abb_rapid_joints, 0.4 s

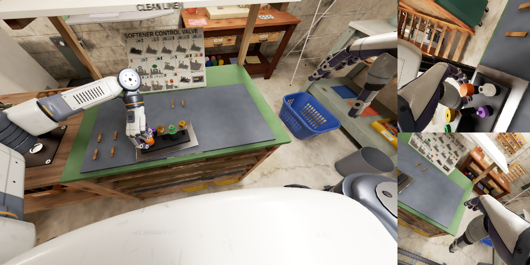R joints 72 110 -23 139 -68 86 -141, 290 -346 1195, 0 0 -100, 100 0 0, 96, tips 15 -12 123, 21 106 124, 4 106 125, -13 107 122, -28 104 102. L joints 79 35 -88 94 118 -107 -147, 419 135 926, -14 -31 -94, 92 -39 -1, 27, tips 15 -24 124, 24 -66 125, 7 -67 125, -9 -41 56, -22 -41 51. Torso joints 690. Base. Head -11 57. Camera 119 -14 1389, 54 -10 -84, -19 -98 0
T_ROB_R: MoveAbsJ [72.3,110.5,-22.6,139.4,-68.4,86.5,-141.3], vmax, fine, tool0;
T_ROB_R: g_MoveTo 96.0;
T_ROB_R: Set_thumb [15.0,-12.0,123.1];
T_ROB_R: Set_index [21.1,105.6,124.2];
T_ROB_R: Set_middle [4.0,106.3,125.3];
T_ROB_R: Set_ring [-12.5,106.7,121.6];
T_ROB_R: Set_little [-28.1,104.4,102.2];
T_ROB_L: MoveAbsJ [79.1,35.1,-87.9,93.8,117.7,-106.7,-146.7], vmax, fine, tool0;
T_ROB_L: g_MoveTo 27.4;
T_ROB_L: Set_thumb [15.3,-24.2,124.4];
T_ROB_L: Set_index [24.0,-66.4,125.3];
T_ROB_L: Set_middle [6.9,-66.9,125.3];
T_ROB_L: Set_ring [-9.3,-41.5,56.3];
T_ROB_L: Set_little [-21.9,-40.9,51.3];
Set_torso [690.4];
Set_base [0.0,0.0,0.0];
Set_head [-11.0,57.0];

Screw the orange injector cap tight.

T_ROB_R: MoveAbsJ [72.4,110.6,-22.9,139.4,-68.4,86.4,-141.5], vmax, fine, tool0;
T_ROB_L: MoveAbsJ [76.1,51.2,-85.4,106.9,120.4,-77.0,-110.8], vmax, fine, tool0;
T_ROB_L: g_MoveTo 38.9;
T_ROB_L: Set_thumb [15.8,-19.7,124.4];
T_ROB_L: Set_index [24.2,-73.2,125.4];
T_ROB_L: Set_middle [7.0,-73.4,125.2];
T_ROB_L: Set_ring [-9.5,-40.2,62.8];
T_ROB_L: Set_little [-21.6,-40.0,54.2];
Set_base [0.0,-0.1,0.0];
Set_head [-10.9,56.9];
